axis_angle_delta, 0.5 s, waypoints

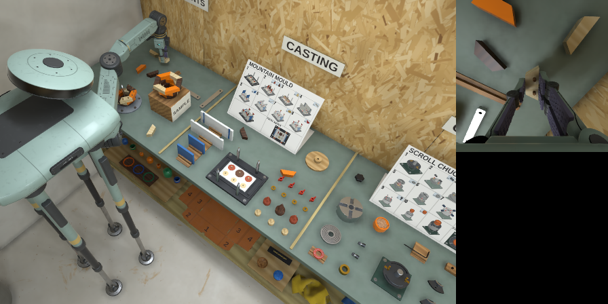R 838 283 61, 1 0 -100, 86 51 0, 22. Base. Camera -208 -934 1318, 49 33 -81, 62 -78 5

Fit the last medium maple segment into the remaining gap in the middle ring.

position: -3.5 -0.7 1.0; rotation: 0.03 0.02 -1.00 8.8; gripper: 1.3
